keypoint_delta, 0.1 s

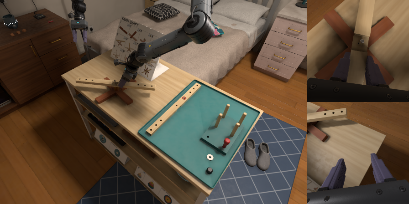R -480 640 1140, -3 79 -61, -100 0 5, 56. L -186 746 843, -50 86 7, 14 0 99, 35. Base. Camera 825, 0 74 68, 100 0 0

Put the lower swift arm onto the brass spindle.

R499500500 L499500499502500514498500486 B500500500
